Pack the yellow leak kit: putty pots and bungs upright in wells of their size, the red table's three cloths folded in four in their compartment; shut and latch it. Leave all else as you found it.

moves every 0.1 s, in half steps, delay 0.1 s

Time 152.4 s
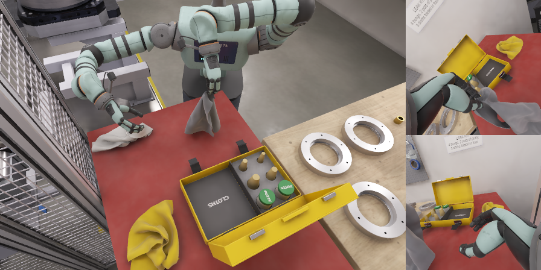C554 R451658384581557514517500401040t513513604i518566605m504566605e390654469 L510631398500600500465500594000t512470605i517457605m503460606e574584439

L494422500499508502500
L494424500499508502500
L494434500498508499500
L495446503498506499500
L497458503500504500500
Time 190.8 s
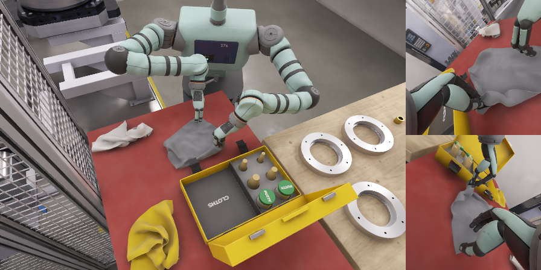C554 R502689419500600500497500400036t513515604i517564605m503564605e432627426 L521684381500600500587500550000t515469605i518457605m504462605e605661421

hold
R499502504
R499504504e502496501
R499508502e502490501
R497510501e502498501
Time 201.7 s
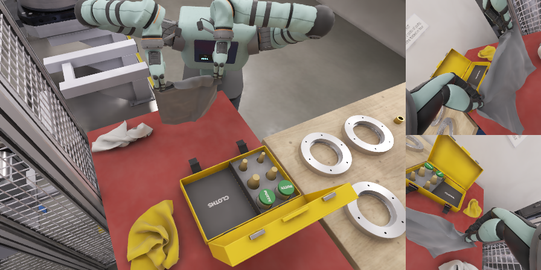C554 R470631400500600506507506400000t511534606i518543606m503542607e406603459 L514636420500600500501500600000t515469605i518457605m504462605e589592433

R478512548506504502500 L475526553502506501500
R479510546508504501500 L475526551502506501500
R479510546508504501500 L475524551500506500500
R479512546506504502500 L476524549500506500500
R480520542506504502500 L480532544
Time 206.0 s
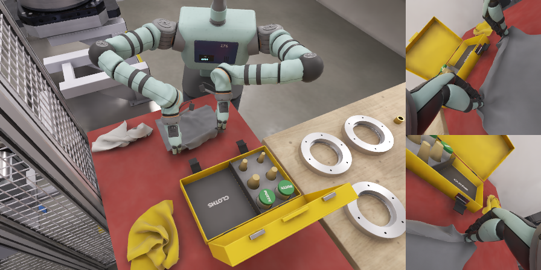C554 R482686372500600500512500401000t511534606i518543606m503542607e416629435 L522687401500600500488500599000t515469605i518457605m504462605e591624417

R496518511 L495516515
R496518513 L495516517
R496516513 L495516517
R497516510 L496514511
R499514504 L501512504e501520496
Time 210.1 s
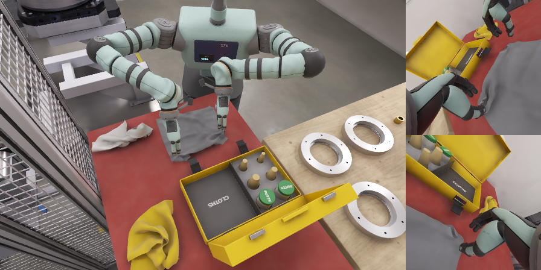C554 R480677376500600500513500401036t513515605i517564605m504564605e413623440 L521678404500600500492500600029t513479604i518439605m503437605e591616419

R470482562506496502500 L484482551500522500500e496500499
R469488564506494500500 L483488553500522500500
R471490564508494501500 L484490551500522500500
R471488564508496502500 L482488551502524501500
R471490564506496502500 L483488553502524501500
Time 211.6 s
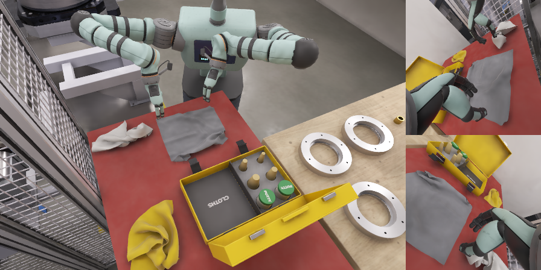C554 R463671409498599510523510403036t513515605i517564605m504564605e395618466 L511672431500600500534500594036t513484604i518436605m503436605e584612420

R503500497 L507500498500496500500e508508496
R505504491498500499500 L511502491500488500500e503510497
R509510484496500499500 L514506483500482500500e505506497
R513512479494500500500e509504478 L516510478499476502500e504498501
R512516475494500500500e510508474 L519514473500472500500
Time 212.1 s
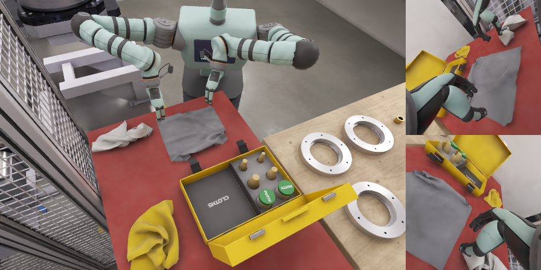C554 R465674405498600508523508403036t513515605i517564605m504564605e396619462 L513674428500600501521499598036t513484604i518436605m503436605e584612420

R514514471492500498500e510506476 L522512469498470499500
R515518473492500498500 L522514469498468499500
R515518473494500500500 L522514469500468500500
R513520473494500500500 L522514469500468500500
R512524476494500498500 L522514469498468499500
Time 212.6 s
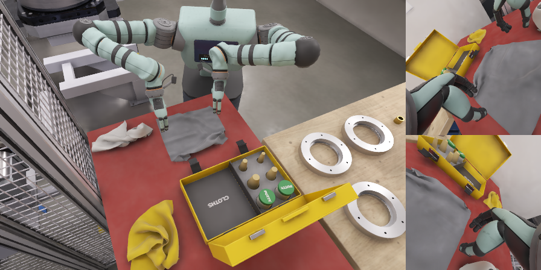C554 R468680397499600502523502403036t513515605i517564605m504564605e399622456 L519678418500600501491499600036t513484604i518436605m503436605e584611420

R509530486494500498500 L522518471498468499500
R504532493 L521524473500470500500
R503530499 L514534481500478500500
R504524501 L507542492e490534484
R503518503 L504536499498496499500e494532487
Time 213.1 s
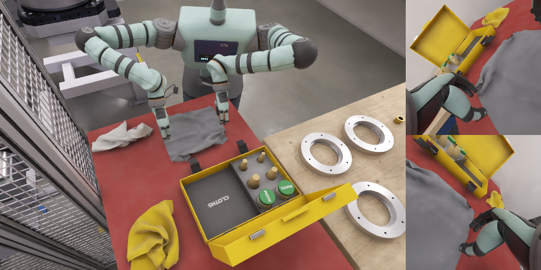C554 R469688394500600500523500403036t513515605i517564605m504564605e400626452 L523687412500600501469499595036t513484604i518436605m503436605e582614419

R501512503 L504524501
R501504503 L501512503
hold
hold
hold
hold
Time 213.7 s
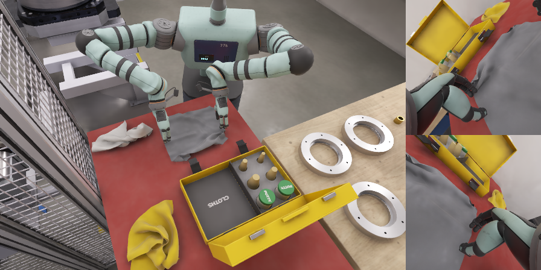C554 R469690394500600500523500403036t513515605i517564605m504564605e400627452 L523691412500600500469500595036t513484604i518436605m503436605e581616418

hold
L504496501
hold
hold
L501498503
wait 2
R502498501 L502500501
R504502499 L503502499
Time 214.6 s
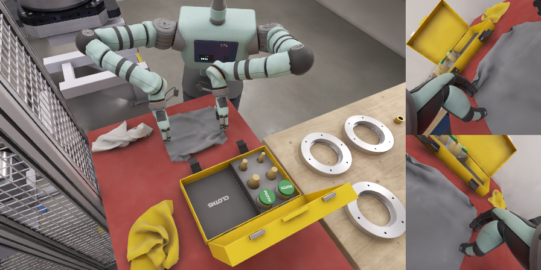C554 R469690394500600500523500403036t513515605i517564605m504564605e400628452 L523691412500600500469500595036t513484604i518436605m503436605e581616418

R506504496 L504504495
R506506494 L504506493
R508508496 L504508495
R508510496 L504508495
R503510499 L503508497
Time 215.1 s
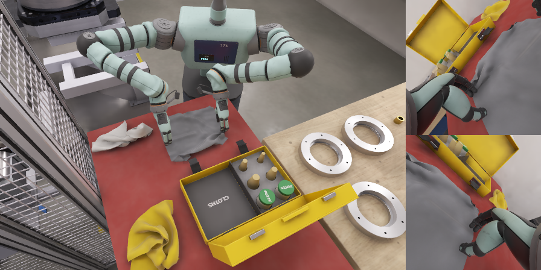C554 R471693392500600500523500403036t513515605i517564605m504564605e402629449 L524694410500600500469500595036t513484604i518436605m503436605e582619417

R502508501 L502508501
R501506503 L501506503
R501504503 L501504503
hold
hold
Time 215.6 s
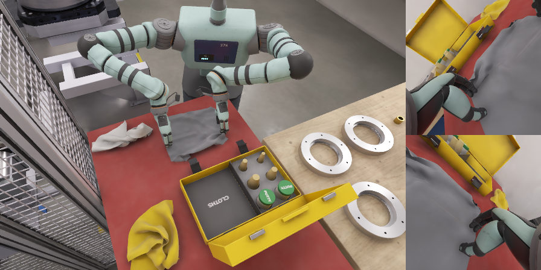C554 R471695392500600499523499403036t513515605i517564605m504564605e402630449 L524695409500600500469500595035t513484604i518436605m503437605e582620417

hold
Rt500505500i500495500m500495500 Lt500496500i500504500m500504500
hold
Rt500505500i500495500 Li500504500m500504500
Rt500505500i500494500m500495500 Lt500496500i500504500m500504500
Rt500505500i500494500m500495500 Li500504500m500504500
Rt500505500i500494500 Lt500496500i500504500m500504500
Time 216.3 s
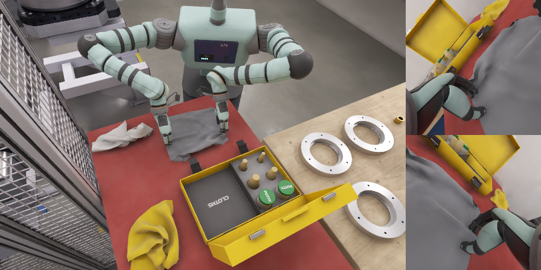C554 R471695392500600500523500403026t513519605i517558606m504558605e402630449 L524695409500600500469500595027t513481604i518441605m504441605e582620417

Rt500505500i500494500m500495500 Li500504500m500504500
Rt500505500i500494500m500495500 Lt500496500i500504500m500504500
Rt500505500i500494500 Lt500496500i500504500m500504500
Rt500506500i500494500m500495500 Lt500496500i500504500m500504500
Rt500506499i500494499m500495500 Lt500496500i500504500m500504500
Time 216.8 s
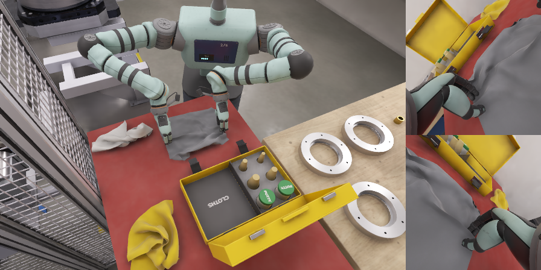C554 R471695392500600500523500403012t513525605i517549606m504551605e402630449 L524695409500600500469500595018t513477604i518447605m504447605e582620417

Rt500506499i500494499 Lt500496500i500504500m500504500
Rt500506499i500494499m500495500 Lt500496500i500504500m500504500
Rt500505500m500495500 Lt500496500i500505500m500504500
Rt501505500i500495499m500495500 Lt500496500i500505500m500504500
Rt501501500i500495499m500495500 Lt500495500i500505500m500504500
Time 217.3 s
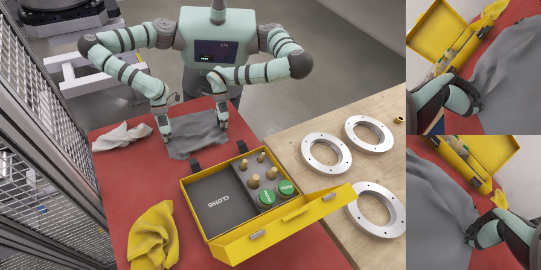C554 R471695392500600500523499403001t512530605i518544606m504544605e402630449 L524695409500600500469500595008t513473604i518452605m504453605e582620417

Rm500495500 Lt500495500i500505500m500504500
Rt501509498m500498499 Lt500495500i500505499m500505500
Rt502520493i499490496m500495497 Lt500494499i500506498m500505500
Rt503530487i498484492m500493495 Lt500498499i500506498m500505500
Rt504531485i497482490m501491494 Lt501492498i499504499m500501499
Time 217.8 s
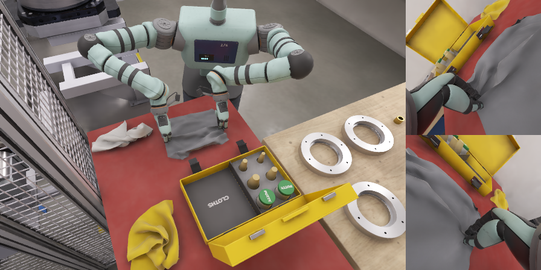C554 R471695392500600500523499403000t512530605i519541605m503542606e402630449 L524695410500600500469500595000t512470605i518458605m503459606e582620417

Ri497482491 Lt502482494i498510496m500504497
Rt505531486 Lt503473488i498516492m501506495
Rm503490495 Lt504471486i498518491m501508495
hold
hold
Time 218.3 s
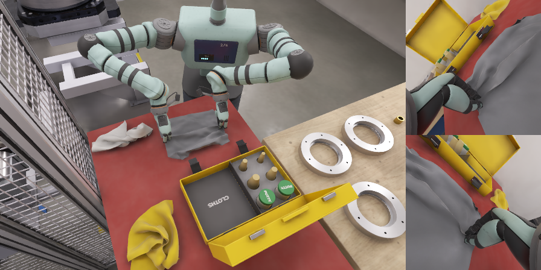C554 R471695392500600500523500403000t511531605i518540605m501542605e402630449 L524695410500600500469500595000t512469605i518458605m505460605e582620417

hold
Rt505531485
hold
R502500501 L502498501
R502492501 L502490501
R502482501 L502480501
R501470503 L501468503
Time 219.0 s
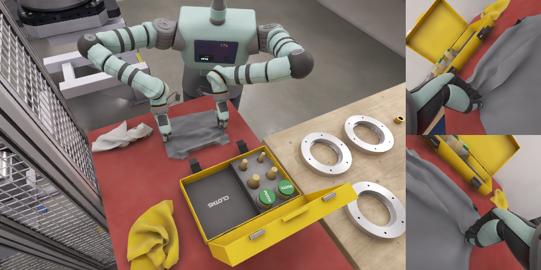C554 R471693392500600500523500403000t512532605i518540605m502541605e402629449 L524693409500600500469500595000t513469605i518458605m506459605e582619417

R501460503i498482491 L503460503
R502454501 L504456501
R506454496 L506456496
R507456490 L507456490
R509458486 L509458486
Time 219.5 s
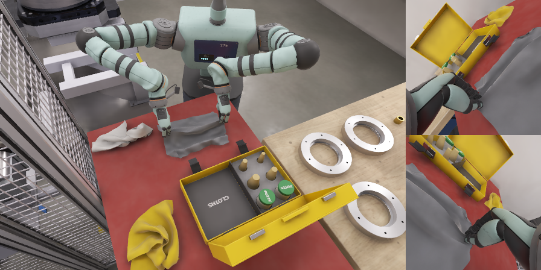C554 R471682391500600500523500403000t511532605i517540605m502541605e402624450 L525682408500600500469500595000t513469605i518458605m506460604e586611420

R512460483 L510462482e526498504
R512460481 L511462480e526498504
R511462478 L513462479
R513460479 L513460479
R512462481 L512464481
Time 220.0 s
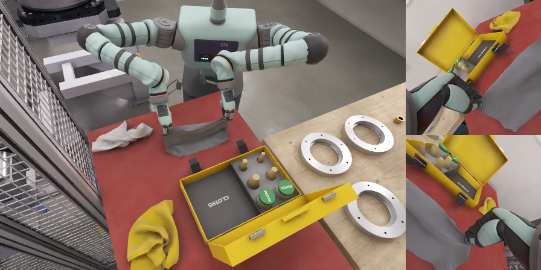C554 R474672385500600500523500403000t511532605i517540605m502541605e406620448 L527672402500600500469500595000t512468605i518459605m506460604e592608423

R511460478 L512462481
R511462478 L511462478
R510466482 L511464480
R509470484 L511470487
R508474488 L507476490
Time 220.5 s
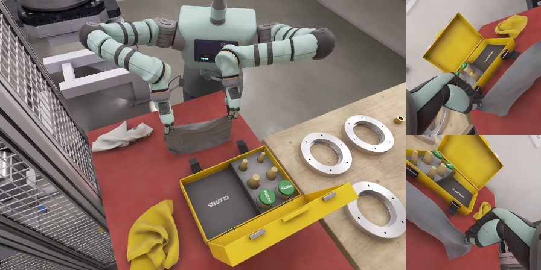C554 R477663379500600500523500403000t511532605i517540605m502541605e410617445 L530663396500600500469500595000t512468605i518459605m506460604e596605425

R506480494 L507480492
R505488497 L506486496
hold
hold
hold
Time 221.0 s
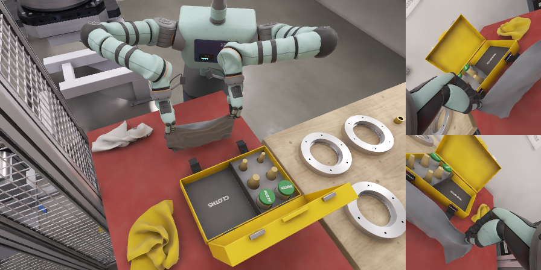C554 R478660377500600500523500403000t511532605i517540605m502541605e411616444 L531660395500600500469500595000t512468605i518459605m506460604e597605426

hold
hold
hold
hold
hold
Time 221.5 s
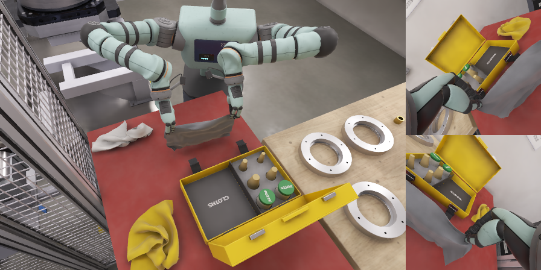C554 R478660377500600500523500403000t511532605i517540605m502541605e411616444 L531661395500600500469500595000t512468605i518459605m506460604e597605426

hold
hold
hold
hold
hold
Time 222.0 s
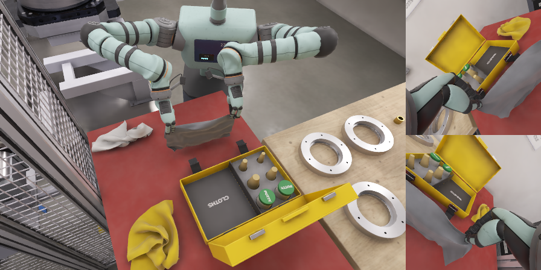C554 R478661377500600500523500403000t511532605i517540605m502541605e411616444 L531661395500600500469500595000t512468605i518459605m506460604e597605426

hold
hold
hold
hold
hold
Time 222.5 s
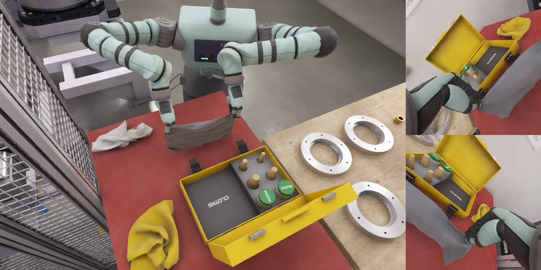C554 R478661377500600500523500403000t511532605i517540605m502541605e411616444 L531661395500600500469500595000t512468605i518459605m506460604e597605426

hold
hold
R497496510 L496498511
R492496518 L491498520
R488494530 L488496532
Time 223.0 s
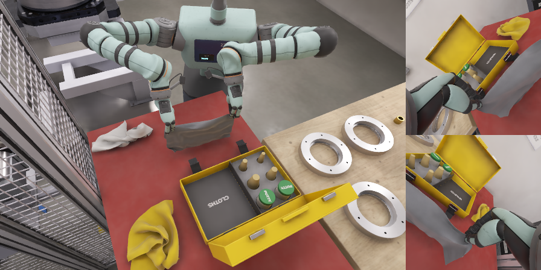C554 R477660379500600500523500403000t511532605i517540605m502541605e410616445 L530661396500600500469500595000t512468605i518459605m506460604e596604426

R483494539 L483496541
R482496545 L481494546e477490501
R480496548 L480496550
R480496548 L477496552
R480496548 L477496552502500501500
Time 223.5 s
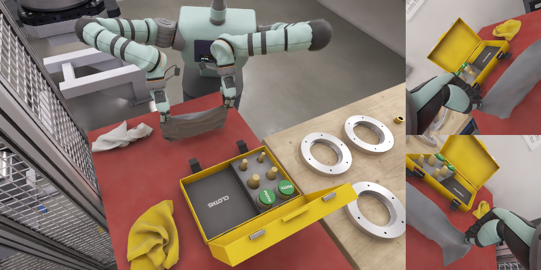C554 R471660390500600499523499403000t511532605i517540605m502541605e403615454 L524660409500600499469501595000t512468605i518459605m506460604e589598428

R478496548 L479496552
R478494548 L479496552e465470516
R480494548 L479496552e462462526
R480496548 L479496552e461460531
R481500546 L480498550e461464531
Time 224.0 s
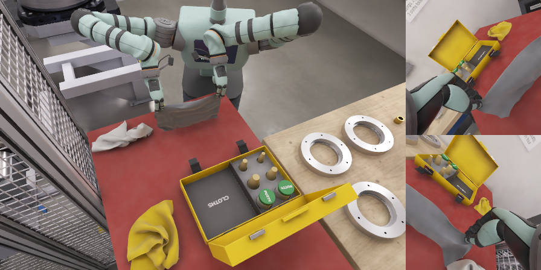C554 R465660403500600499523499403000t511532605i517540605m502541605e396616466 L518660423500600500469500595000t512468605i518459605m506460604e579589434

R486504537 L483504541e465476523
R499514508 L499516510e484494505
R514526477 L514528477e503508490
R523532461 L521532461
R524534459 L523532461
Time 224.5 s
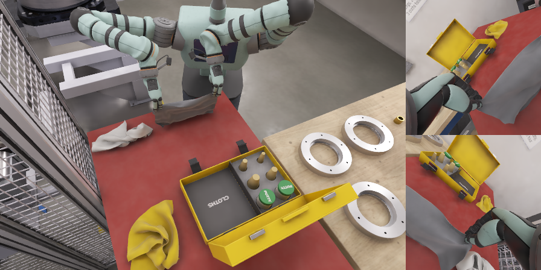C554 R465665403500600500523500403000t511532605i517540605m502541605e396617464 L518666423500600501469500595000t512468605i518459605m506460604e576587435

R520532464 L520532464
R517532468 L519532468
R517532468 L519532468
R519532468 L519534466
R519534466 L520536464
